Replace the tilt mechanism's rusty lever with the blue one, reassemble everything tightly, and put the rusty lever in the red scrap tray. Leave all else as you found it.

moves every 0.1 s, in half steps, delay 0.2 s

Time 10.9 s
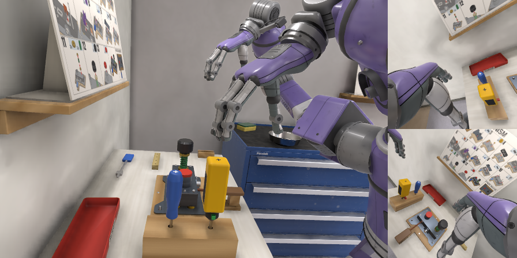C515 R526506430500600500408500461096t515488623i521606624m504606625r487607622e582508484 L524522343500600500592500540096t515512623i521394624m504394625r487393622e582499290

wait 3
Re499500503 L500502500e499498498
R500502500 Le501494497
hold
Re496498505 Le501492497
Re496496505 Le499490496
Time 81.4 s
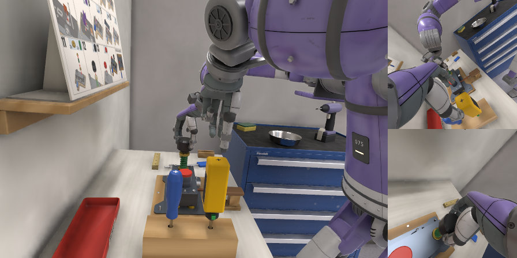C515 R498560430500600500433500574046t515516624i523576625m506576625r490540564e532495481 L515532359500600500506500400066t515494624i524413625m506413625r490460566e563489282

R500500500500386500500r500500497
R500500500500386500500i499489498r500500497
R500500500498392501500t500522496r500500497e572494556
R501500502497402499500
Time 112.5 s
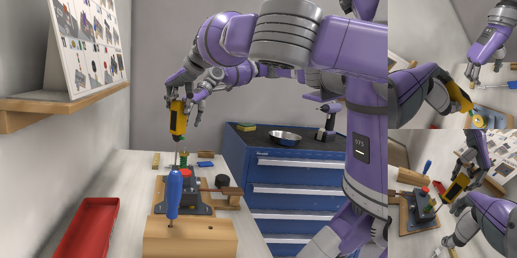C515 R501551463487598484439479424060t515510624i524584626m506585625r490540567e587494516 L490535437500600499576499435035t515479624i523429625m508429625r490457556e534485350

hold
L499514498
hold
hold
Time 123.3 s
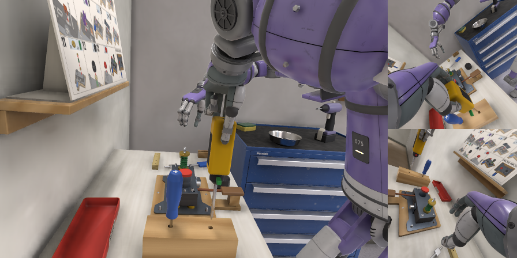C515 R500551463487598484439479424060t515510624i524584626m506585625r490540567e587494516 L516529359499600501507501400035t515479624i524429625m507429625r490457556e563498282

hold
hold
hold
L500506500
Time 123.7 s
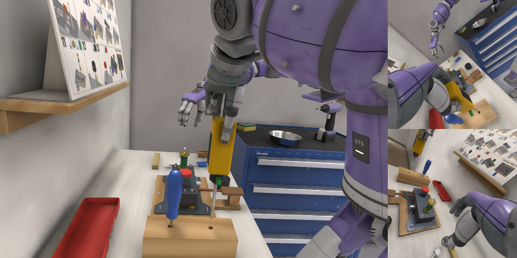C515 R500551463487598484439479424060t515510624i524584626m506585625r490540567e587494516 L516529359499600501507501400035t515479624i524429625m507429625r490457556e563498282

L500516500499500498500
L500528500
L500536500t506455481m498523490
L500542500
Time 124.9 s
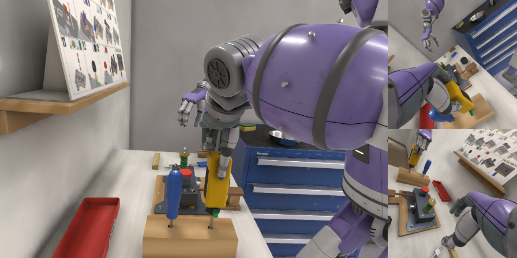C515 R500551463487598484439479424060t515510624i524584626m506585625r490540567e587494516 L516547359500600500507500400035t517479624i524429625m505429625r490457556e565507281

Lt501500500i500499500m500499500
Lt501501500
Lt501501500i500498500m500498500
L500500500t500501500i500498500m500498500
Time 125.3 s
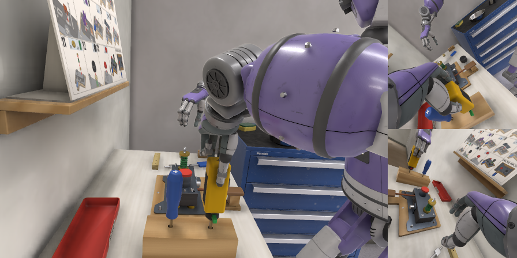C515 R500551463487598484439479424060t515510624i524584626m506585625r490540567e587494516 L516550359500600500507500400038t516481625i523428625m505428625r490457556e565507281

Lt500505499i500494500m500495500r500501502
Lt499509499i500490500m500490500r500501505
Lt499509500i500490500m501490500r500501505
Lt499505500i500495500m501494500r500501506
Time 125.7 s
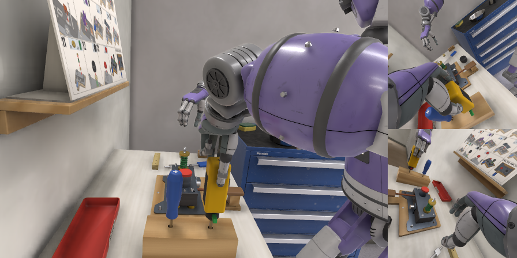C515 R500551463487598484439479424060t515510624i524584626m506585625r490540567e587494516 L516550359499600500507500400044t517483625i523424626m505425625r490457556e565507281

Lt499501500r500501505
Lr500501504
Lt499502500i500498500m500498500
Lt500503500i500497500m500497500
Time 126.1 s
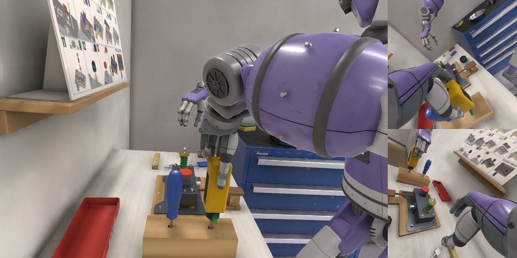C515 R500551463487598484439479424060t515510624i524584626m506585625r490540567e587494516 L516550359500600500507500400061t516491624i523415626m506416625r490459564e565507281

hold
hold
hold
hold
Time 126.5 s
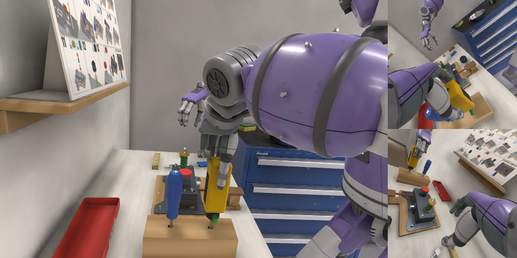C515 R500551463487598484439479424060t515510624i524584626m506585625r490540567e587494516 L516550359500600500507500400065t515493624i523413626m506413625r490460565e565507281

hold
hold
hold
hold
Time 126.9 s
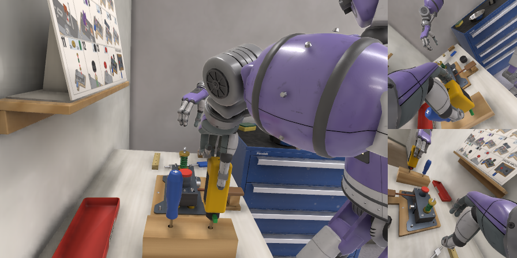C515 R500551463487598484439479424060t515510624i524584626m506585625r490540567e587494516 L516550359500600500507500400066t515494624i523413626m506413625r490460565e565507281

hold
hold
L500488500
L500472500
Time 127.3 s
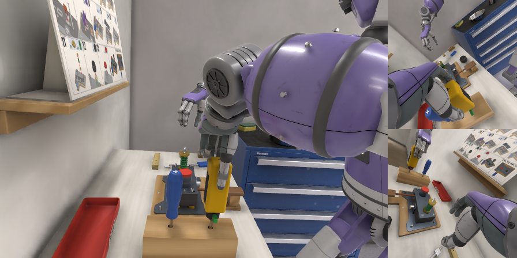C515 R500551463487598484439479424060t515510624i524584626m506585625r490540567e587494516 L516550359500600500507500400066t515494624i523413626m506413625r490460565e565507281

L500448500
L499434503500498500500
L499436513500488500500
L498448523500476500500
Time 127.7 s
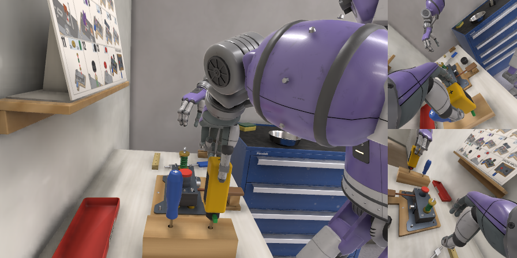C515 R500551463487598484439479424060t515510624i524584626m506585625r490540567e587494516 L516544359499600500507500400066t515494624i523413626m506413625r490460565e564505281

L497470533499458498500
L496484538501442497500e494474502
L497498543500434500500
L497502547501432502500
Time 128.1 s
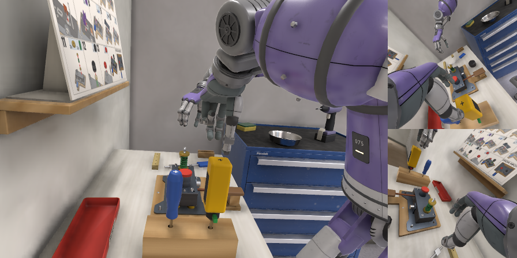C515 R500551463487598484439479424060t515510624i524584626m506585625r490540567e587494516 L515534363500600500524500403066t515494624i523413626m506413625r490460565e563500282

L497504550501434502500
L496504548502432499500
L496508545502430499500
L497512543500430500500
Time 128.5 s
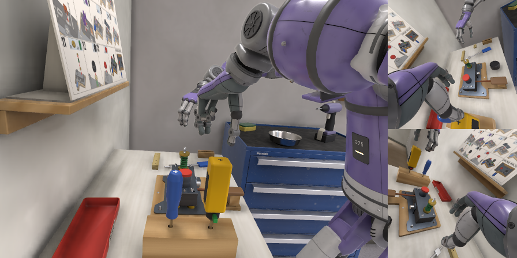C515 R501551463487598484439479424060t515510624i524584626m506585625r490540567e587495516 L515534372500600500565500424066t515494624i523413626m506413625r490460565e558495285

L497516540500432500500
L496524538500436500500e447498573
L497554540500444500500e452516577
L497582543500454500500
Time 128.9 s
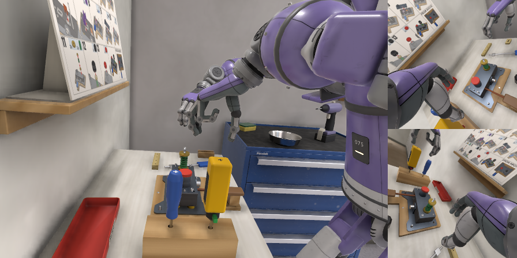C515 R500551463487598484439479424060t515510624i524584626m506585625r490540567e587495516 L514536381500600500594500465066t515494624i523413626m506413625r490460565e547494298

L497600535500462500500
L499604524500468500500
L500600512500480500500e496558531
L501590504e503546515
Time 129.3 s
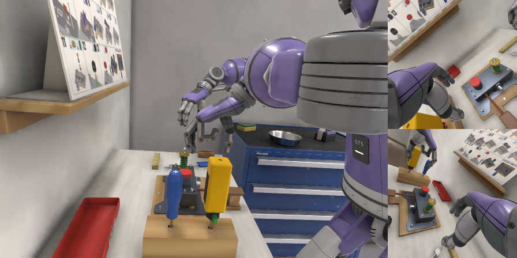C515 R500551463487598484439479424060t515510624i524584626m506585625r490540567e587494516 L513551390501600500600499499066t515494624i523413626m506413625r490460565e539502313

L500564500e505532504
L501542502e504522502
L500518500
hold
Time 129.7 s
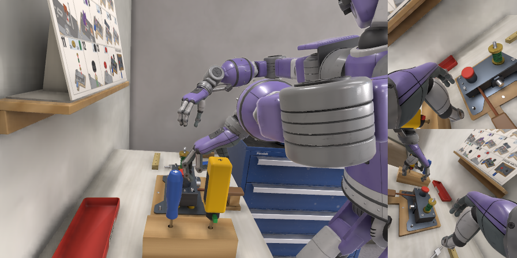C515 R500552463487598484439479424060t515510624i524584626m506585625r490540567e587495516 L513570391501600500600499508066t515494624i523413626m506413625r490460565e539512318

L500500500
hold
hold
hold
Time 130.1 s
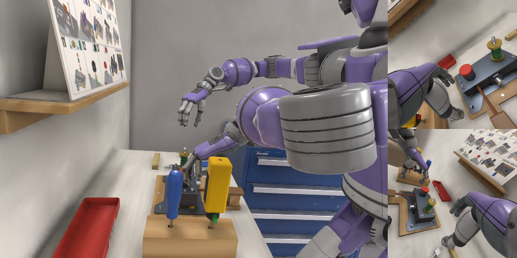C515 R500551463487598484439479424060t515510624i524584626m506585625r490540567e587494516 L513572391501600500600499508066t515494624i523413626m506413625r490460565e539514318

L500510500
L500522500
L499532503
L499532503
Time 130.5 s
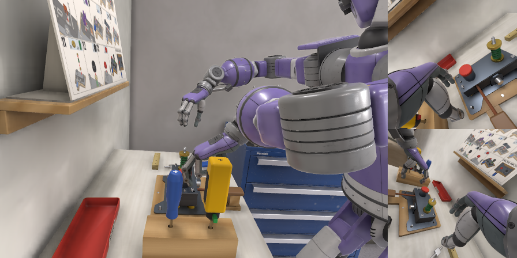C515 R500551463487598484439479424060t515510624i524584626m506585625r490540567e587494516 L513572391501600500600499508066t515494624i523413626m506413625r490460565e539514318

L499526506
L498514508
L500506512
L500502512
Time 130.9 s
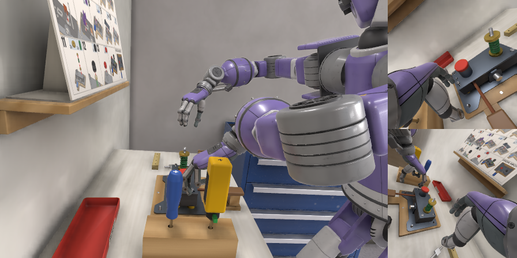C515 R500551463487598484439479424060t515510624i524584626m506585625r490540567e587494516 L513579392501600500600499508066t515494624i523413626m506413625r490460565e540518319

L499500510
L499500510
L500500507
hold
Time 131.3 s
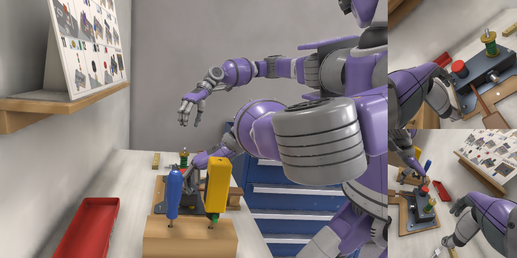C515 R500551463487598484439479424060t515510624i524584626m506585625r490540567e587494516 L513579394501600500600499508066t515494624i523412626m506413625r490460565e540519321

hold
Li500501500
Li500502500
hold
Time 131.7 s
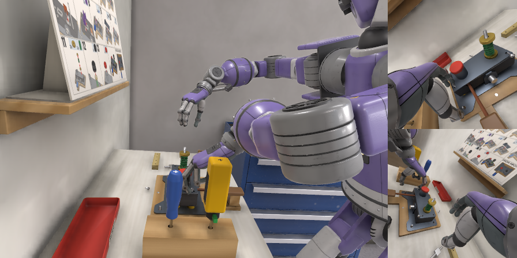C515 R500551463487598484439479424060t515510624i524584626m506585625r490540567e587494516 L513579395501600500600499508067t515494624i524411626m506413625r490460565e539519322

L503500501
Li500502500
L506500501
hold
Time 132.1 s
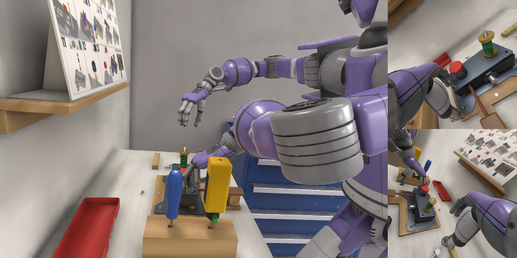C515 R500551463487598484439479424060t515510624i524584626m506585625r490540567e587494516 L513579395501600500600499508067t515494624i524412625m506413625r490460565e539519322

L506500501i500503500
L506500501i500504500
Li500505500
hold
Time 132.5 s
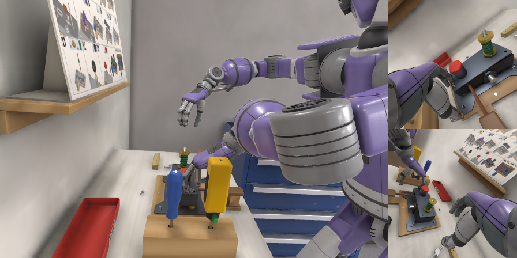C515 R500551463487598484439479424060t515510624i524584626m506585625r490540567e587494516 L514579395501600500600499508067t515494624i524410625m506413625r490460565e539519322

Li499506500
Li499507500
hold
Li499508500
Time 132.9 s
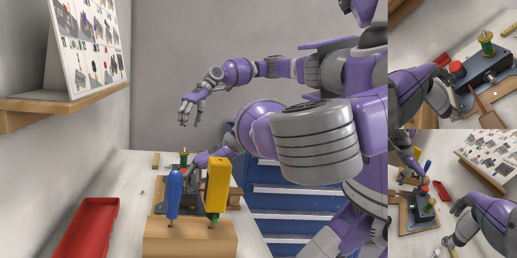C515 R500551463487598484439479424060t515510624i524584626m506585625r490540567e587494516 L514579395501600500600499508067t515494624i524410625m506413625r490460565e539519322

hold
Li499508500
L504500499500500500500
Li499509500
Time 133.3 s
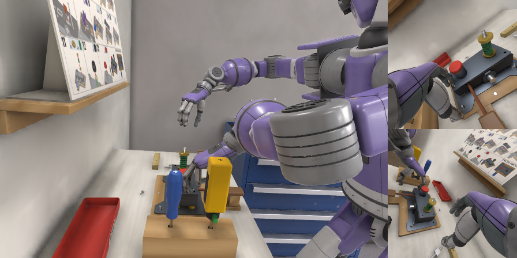C515 R500551463487598484439479424060t515510624i524584626m506585625r490540567e587494516 L514579395501600500600499508067t515494624i524411625m506413625r490460565e539519322

Li499509501
hold
Li499510501
hold
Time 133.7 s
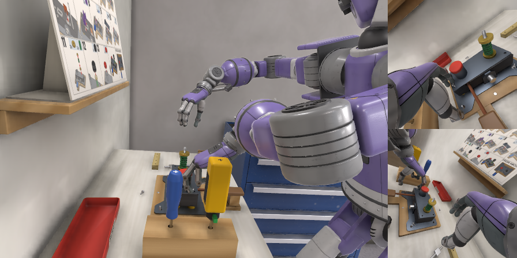C515 R500551463487598484439479424060t515510624i524584626m506585625r490540567e587494516 L514579395500600500600500508067t515494624i524411625m506413625r490460565e539519322

Li499510500
Li499511500
hold
hold
Li498511499
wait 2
L504502499
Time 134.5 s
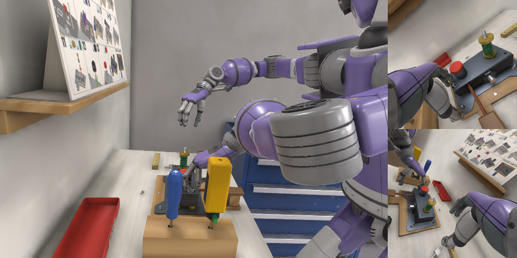C515 R500551463487598484439479424060t515510624i524584626m506585625r490540567e587494516 L514579395500600500600500508066t515494624i524412625m506413625r490460565e539519322

hold
Li499510500
hold
hold
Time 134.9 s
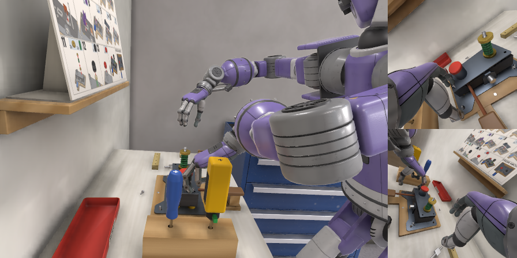C515 R500551463487598484439479424060t515510624i524584626m506585625r490540567e587494516 L514579396500600500600500508066t515494624i523413625m506413625r490460565e539519322

hold
hold
Li499508500
hold
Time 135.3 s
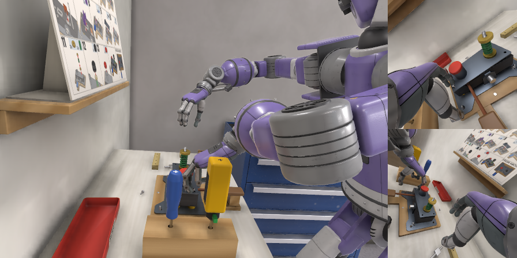C515 R500551463487598484439479424060t515510624i524584626m506585625r490540567e587494516 L514579396500600500600500508066t515494624i524414625m506413625r490460565e539519322

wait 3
Li498508500
hold
Li498507500
hold
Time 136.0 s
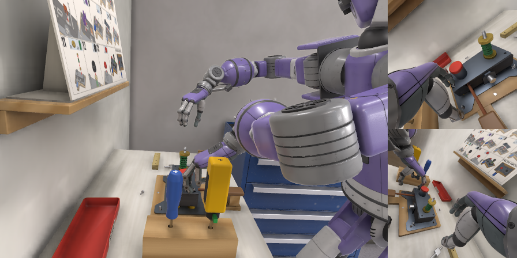C515 R500551463487598484439479424060t515510624i524584626m506585625r490540567e587494516 L514579396500600500600500508066t515494624i523413625m506413625r490460565e539519322

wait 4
Li499507500
hold
hold
Li500507501
hold
hold
hold
Li499507500
hold
Li499507499
hold
Li498507499
hold
hold
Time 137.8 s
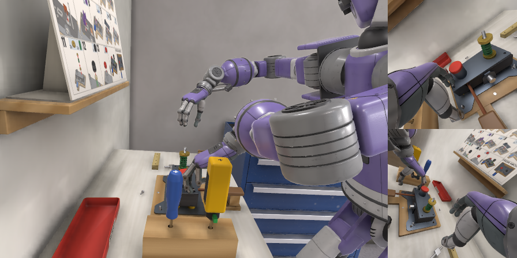C515 R500551463487598484439479424060t515510624i524584626m506585625r490540567e587494516 L514579396500600500600500508066t515494624i524413625m506413625r490460565e540519322

L506502498500500500500e498494501
L508502497i499507500
hold
hold
Li499509501
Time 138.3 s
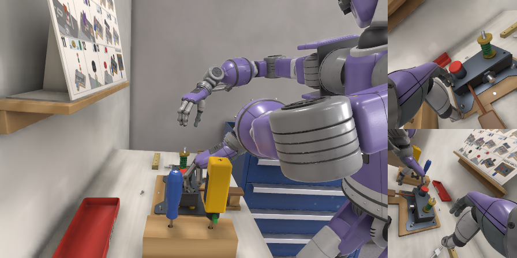C515 R500551463487598484439479424060t515510624i524584626m506585625r490540567e587494516 L514579395500600500600500508067t515494624i524411625m506413625r490460565e539518322

hold
L506502498
L508502497i498510500
Li498511500
L508504497
Li498512500
Li498513500
hold
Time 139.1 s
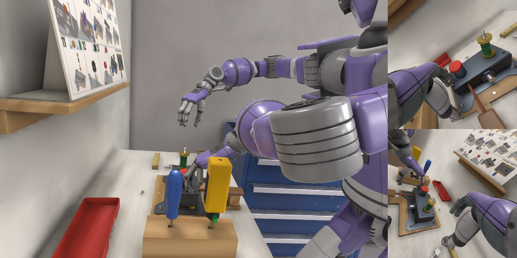C515 R500552463487598484439479424060t515510624i524584626m506585625r490540567e587494516 L515579395500600500600500508067t515494624i524410626m506413625r490460565e539518322

Li498514499
hold
Li497515499
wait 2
Li498516500
L505502497
L502502496
L501502497i498516499
L498502497
